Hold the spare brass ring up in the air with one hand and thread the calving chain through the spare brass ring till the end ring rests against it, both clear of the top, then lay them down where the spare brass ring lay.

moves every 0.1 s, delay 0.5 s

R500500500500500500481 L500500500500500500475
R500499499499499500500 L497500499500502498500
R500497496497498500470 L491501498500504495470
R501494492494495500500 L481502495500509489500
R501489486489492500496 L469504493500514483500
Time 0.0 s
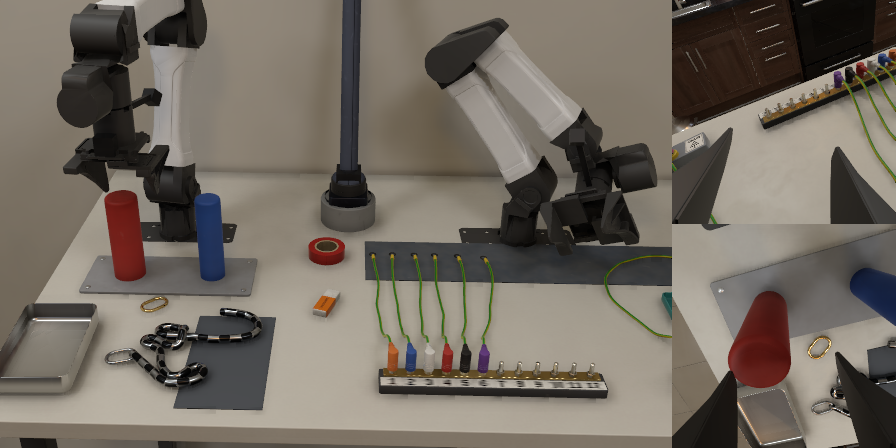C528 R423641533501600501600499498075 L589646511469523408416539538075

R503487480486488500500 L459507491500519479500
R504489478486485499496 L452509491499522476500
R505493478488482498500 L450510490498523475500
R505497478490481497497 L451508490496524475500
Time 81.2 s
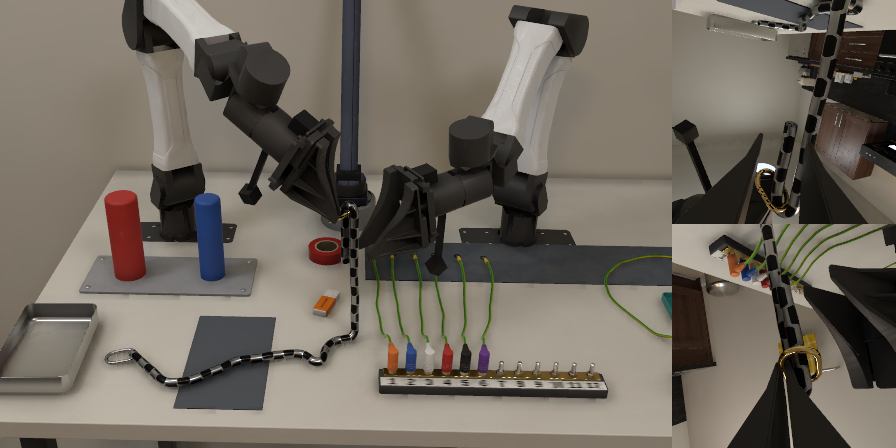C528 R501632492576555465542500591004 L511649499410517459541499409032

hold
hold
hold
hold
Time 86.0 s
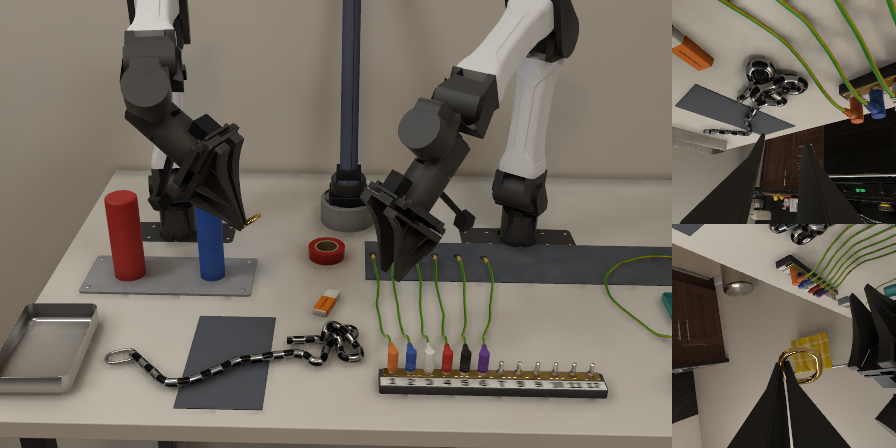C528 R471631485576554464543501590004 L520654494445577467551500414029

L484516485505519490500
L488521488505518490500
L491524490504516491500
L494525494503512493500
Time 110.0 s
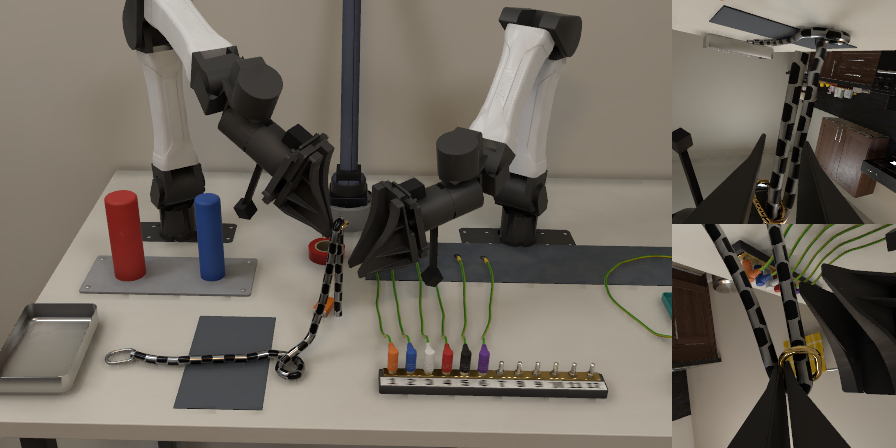C528 R499636489575554462544502590004 L507654495411524462539499408028

hold
hold
hold
L497497497500499501472
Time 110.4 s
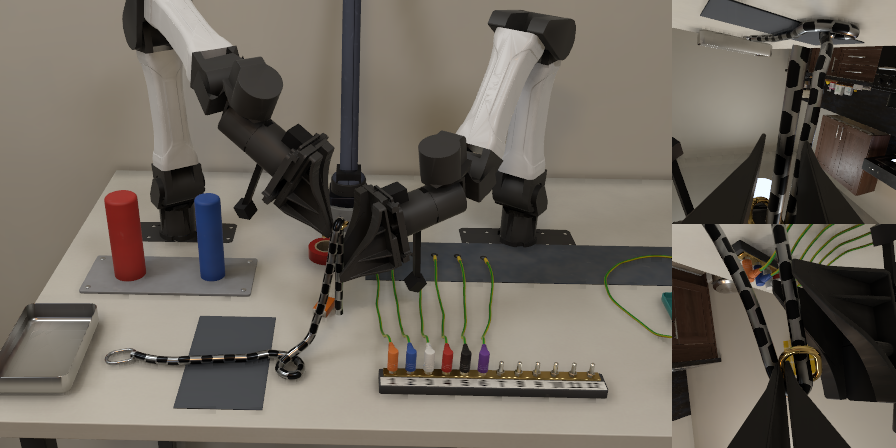C528 R499636489575554462544502590004 L501654492411522461540498408028

hold
hold
hold
hold
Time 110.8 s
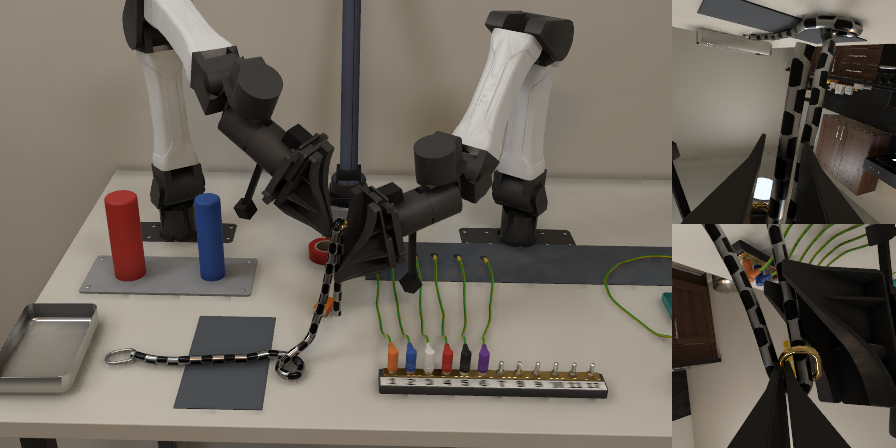C528 R499636489575554462544502590004 L500653491411522461539498408028

hold
hold
hold
hold
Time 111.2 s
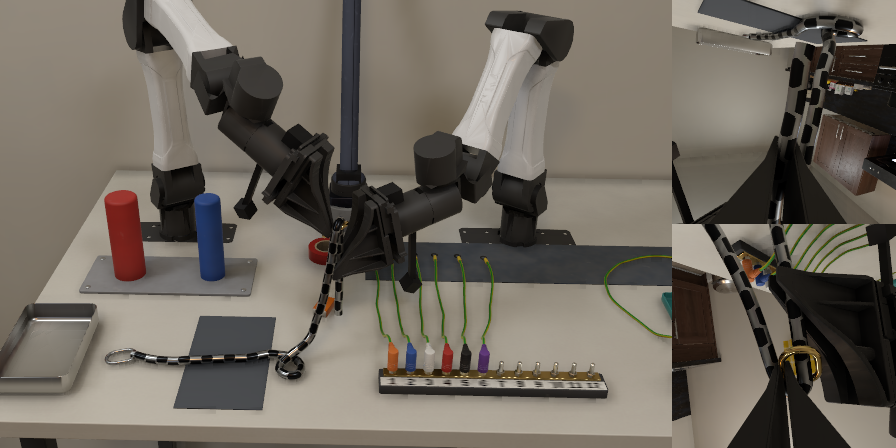C528 R499636489575554462544502590004 L500653491411522461540498408010

hold
hold
hold
hold
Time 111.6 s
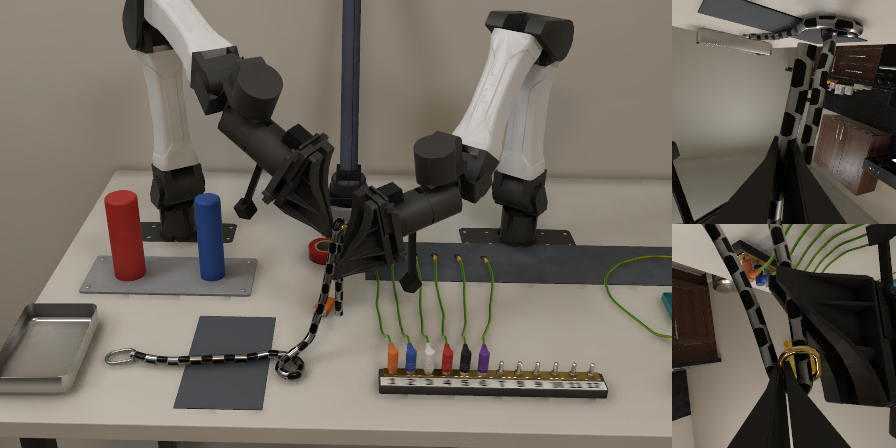C528 R499636489575554462544502590004 L500653491411522461539498408010

hold
hold
hold
hold
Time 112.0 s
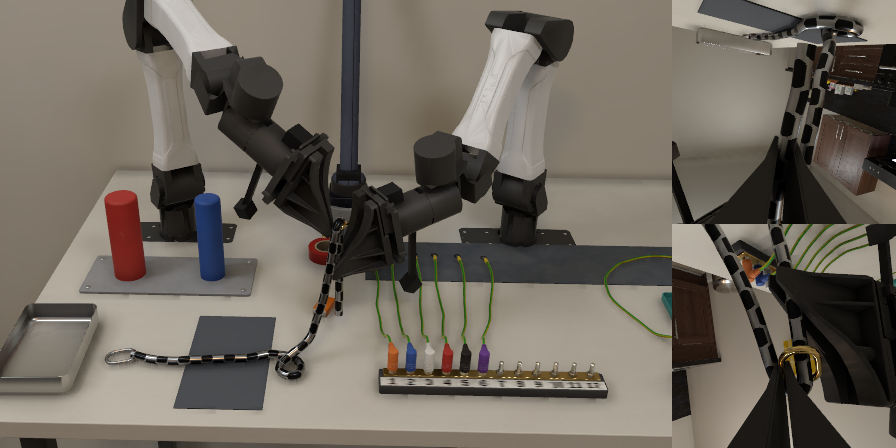C528 R499636489575554462544502590004 L500653491411522461539498408010

hold
hold
hold
hold
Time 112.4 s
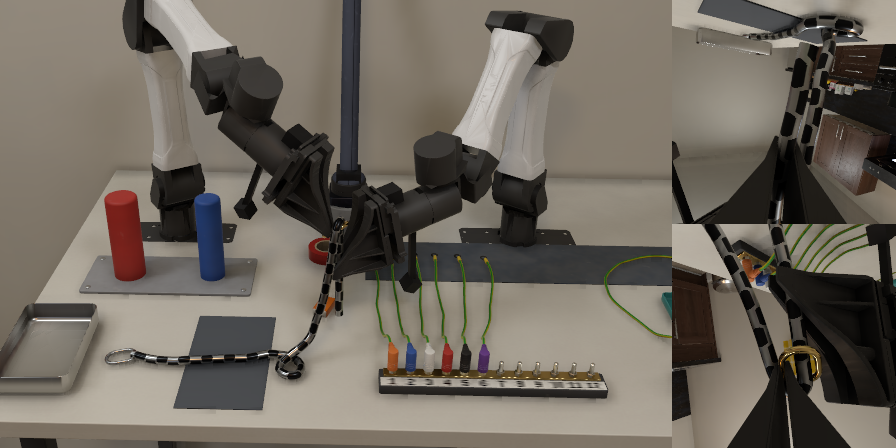C528 R499636489575554462544502590004 L500653491411522461539498408010

hold
hold
hold
L497498497
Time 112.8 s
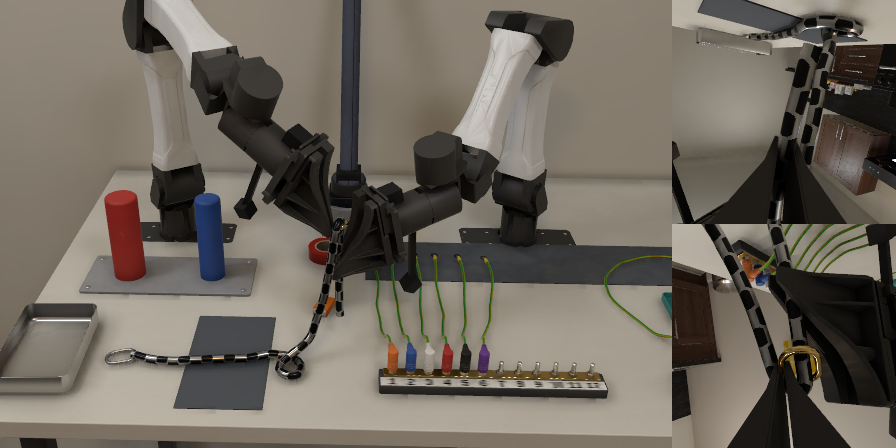C528 R499636489575554462544502590004 L500653491411522461539498408010

hold
hold
hold
hold
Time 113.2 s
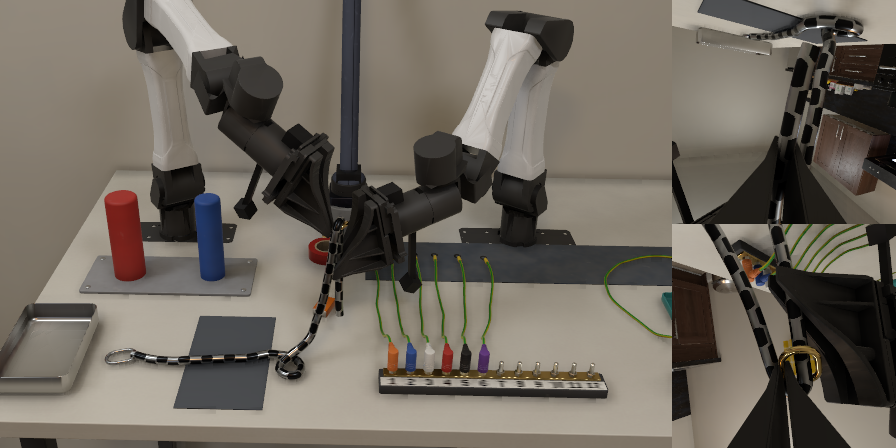C528 R499636489575554462544502590004 L500653491411522461539498408010

hold
hold
hold
hold
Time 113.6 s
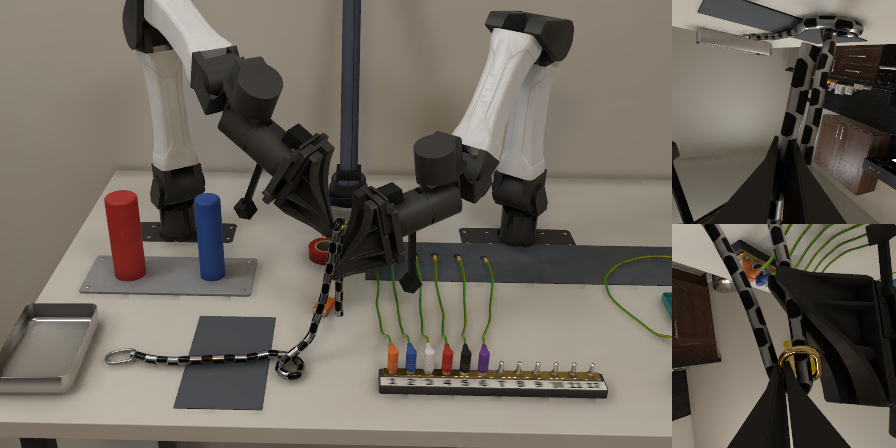C528 R499636489575554462544502590004 L500653491411522461540498408010

hold
hold
hold
hold
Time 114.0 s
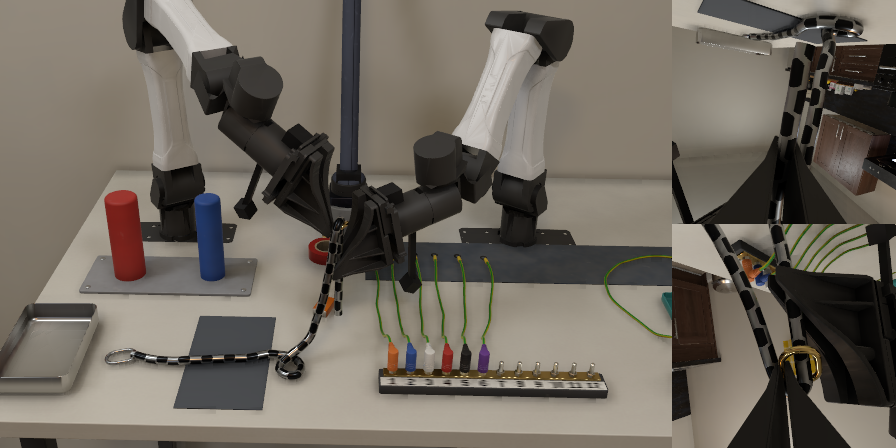C528 R499636489575554462544502590004 L500653491411522461539498408010

hold
R499495496499500500500 L500496497500499500500
R496495496500500500500 L504493498501498498500
R490496496503499500500 L511489499503498495500
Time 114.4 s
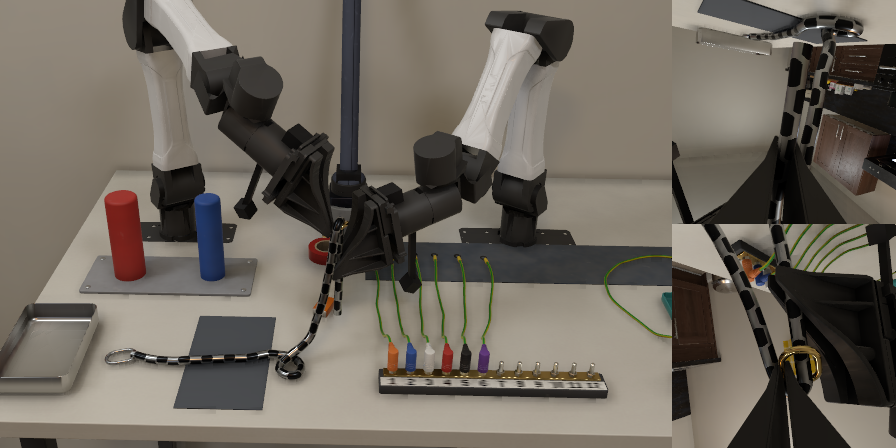C528 R499636489575554462544502590004 L500653491411522461539498408010

R483495495505500500500 L518483499504497493500
R478495494507500499500 L524479497504496492500
R476495495508500499500 L528478498504496491500
R474495494508500499500 L531480499505496489500
